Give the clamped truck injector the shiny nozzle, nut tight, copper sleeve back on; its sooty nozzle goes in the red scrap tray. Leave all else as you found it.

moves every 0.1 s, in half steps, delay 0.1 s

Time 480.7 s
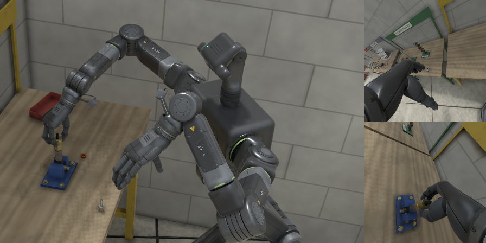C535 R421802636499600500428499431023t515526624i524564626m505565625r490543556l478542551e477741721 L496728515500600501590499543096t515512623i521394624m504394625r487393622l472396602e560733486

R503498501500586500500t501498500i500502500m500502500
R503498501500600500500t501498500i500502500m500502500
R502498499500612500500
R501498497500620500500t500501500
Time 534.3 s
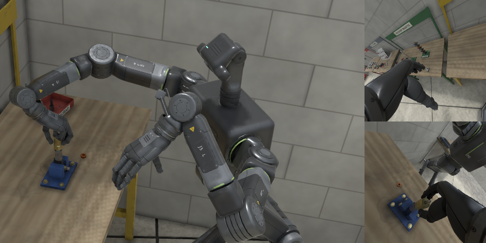C535 R421801636500600500592500539027t515525624i524567626m506567625r490543556l478542550e454739672 L496728515500600501590499543096t515512623i521394624m504394625r487393622l472396602e560733486

R501498502500376500500
R501498502502374499500
R501498502502376499500i500499500e513464525
R501498502500376500500
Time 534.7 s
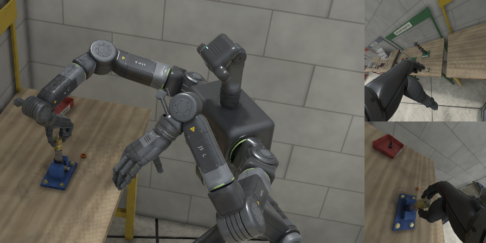C535 R421801636500600500544500590027t515525624i524568625m506567625r490543556l478542550e455734672 L497728515500600501590499543096t515512623i521394624m504394625r487393622l472396602e560733487

R503496501500376500500
R503498501500376500500
R503498501500376500500
R501498502500376500500
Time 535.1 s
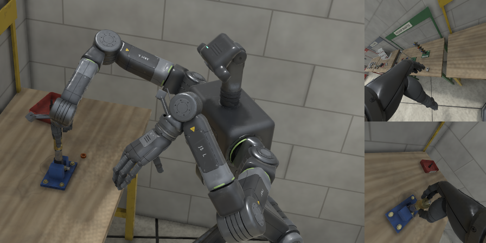C535 R421801636500600500464500593027t515525624i524567625m506567625r490543556l478542550e458728681 L497728515500600501590499543096t515512623i521394624m504394625r487393622l472396602e560733487

R503498501500378500500e534520606
R503498501500376500500
R503498501500378500500e549552617
R501496502498378501500
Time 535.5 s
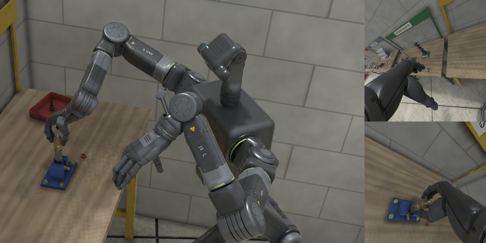C535 R421801636501600500407501538027t515525624i524567625m506567625r490543556l478542550e464731700 L496728515500600501590499543096t515512623i521394624m504394625r487393622l472396602e560733486

R501498502498382501500m500499499
R501498502499392503500
R501498502500402500500
R500498500500418500500
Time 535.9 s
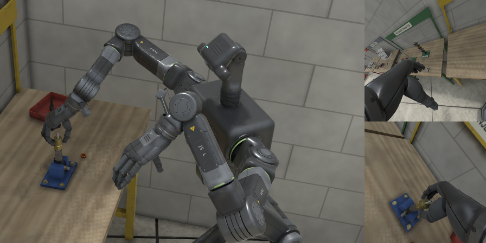C535 R421801636500600500408500462027t515525624i524567625m506567624r490543556l478542550e474740717 L496728516500600501590499543096t515512623i521394624m504394625r487393622l472396602e560733487

R500498500498448501500
R500498500498476501500
hold
Rm500500501
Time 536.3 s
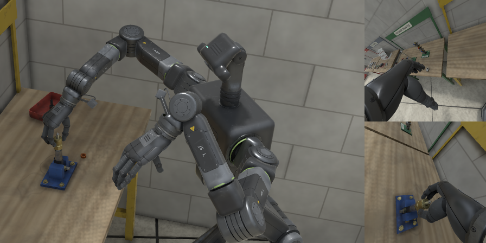C535 R421801636500600500429500430027t515525624i524567625m506567624r490543556l478542550e477743721 L496728515500600501590499543096t515512623i521394624m504394625r487393622l472396602e560733487

Ri500502501m501502501r500499502l500499502
R502498499500502500500t500505500i500497501m501497501r500497511l501497509
R502498499500504500500m500496500r500497510
R502498499500508500500t500499500i500494500m500495500
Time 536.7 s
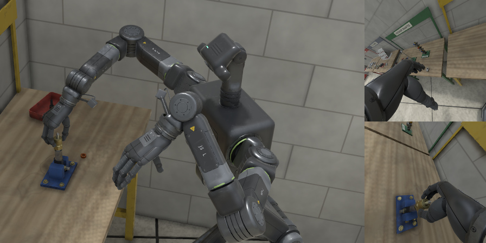C535 R421801636500600500429500430027t515525624i524568626m506567625r490541559l478540553e477743721 L496728515500600501590499543096t515512623i521394624m504394625r487393622l472396602e560733487

R502498499500514500500t500499500m500500499
R503498501501534502500t501507499i499497499m500497499
R503498501502562499500t502514497i499496498m500495498r500500497l500501498e484508488
R503498501500586500500l501500497
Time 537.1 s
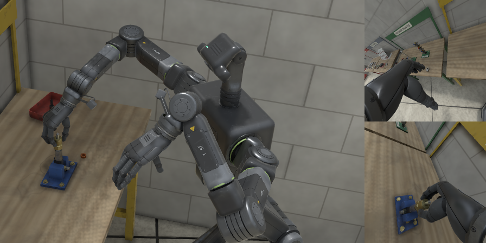C535 R421801636500600500422500437024t515525625i524564626m506565625r490540566l479539559e476742720 L496728515500600501590499543096t515512623i521394624m504394625r487393622l472396602e560733487

R502498499500602500500t501511497i499495498r500500497l501500497
R502498499501612502500t501510498r500500497l501500498
R500498500500618500500i499494499m499494498r500500497l500500498e443474415
R500498500500618500500m499493498r500500497l500500498
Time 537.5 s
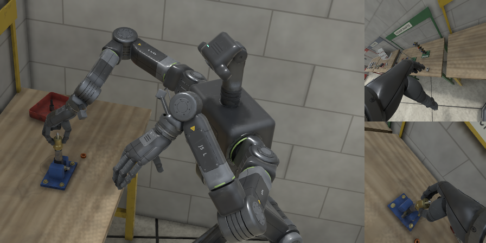C535 R421801636500600500400500495022t515528624i524565625m507566625r490540562l479539556e469742712 L496728516500600501590500543096t515512623i521394624m504394625r487393622l472396602e561733486

R503498501500618500500t501512497i499494499r500500497l500500498e450468393
R503498501502618499500t502514496i499493498m500493497l500501498
R503498501500618500500t502515496r500501498l500501498e465482401
R503498501500618500500e474478405
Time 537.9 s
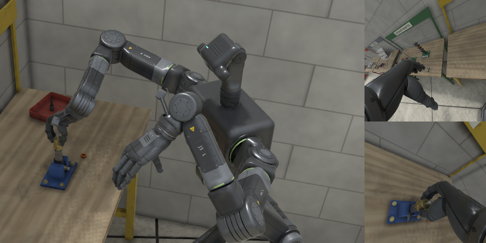C535 R421801636500600500424500565022t514527624i524564626m506565625r490540559l479540553e460737694 L496728515500600501590499543096t515512623i521394624m504394625r487393622l472396602e560733487

R503498501500618500500t502513497i499494498r500501498l500501499e482470407
R503498501500616500500t502514496i499493498r499501499l500501499e489478424
R503498501500618500500t502513497
R503498501500616500500t502514496r500501499l500501499e492506452
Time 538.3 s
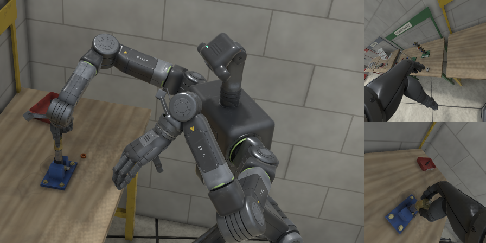C535 R421801636500600500492500600022t515528624i524564625m506565625r490541557l478541552e456733677 L496728515500600501590499543096t515512623i521394624m504394625r487393622l472396602e560733487

R503498501500616500500r500502499
R503498501500616500500
R504498500498616501500e494524497 Le500500500
R503498501498616501500t501512497i498493498m500493498
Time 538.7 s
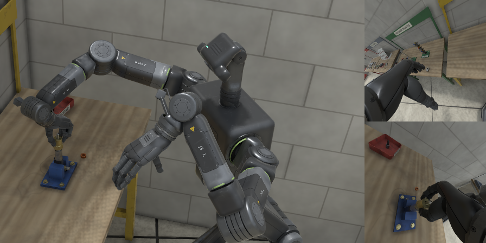C535 R421802636500600501564500577022t515528624i524564625m506565625r490543556l478542551e455735670 L496728515500600501590499543096t515512623i521394624m504394625r487393622l472396602e560733486

R503498501498616501500t501513497
R502498499498618501500t501509498i498494499m500494499
R502498499500618500500
R502498499500618500500
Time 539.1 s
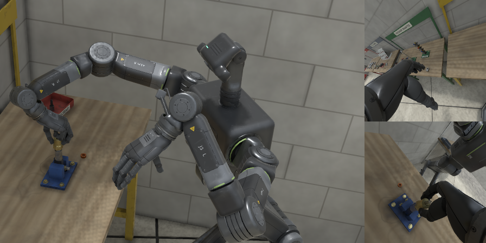C535 R421802636499600500599501511022t515528624i524564626m507565625r490543556l478542551e455739676 L496728515500600501590499543096t515512623i521394624m504394625r487393622l472396602e560733486

R502498499498616501500i499494498
R502498499498606501500
R502498499497570499500
hold
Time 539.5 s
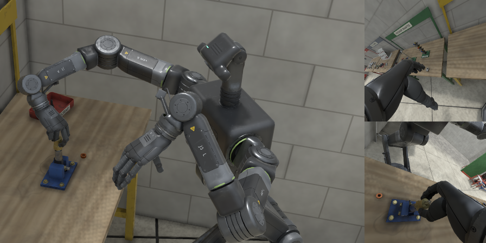C535 R421802636500600501580501440022t516527625i524564626m507565626r490543556l478542551e459740692 L496728515500600501590499543096t515512623i521394624m504394625r487393622l472396602e560733486

R502498499500506500500
hold
Rt500512497m499495498
Rt500513496i499494498
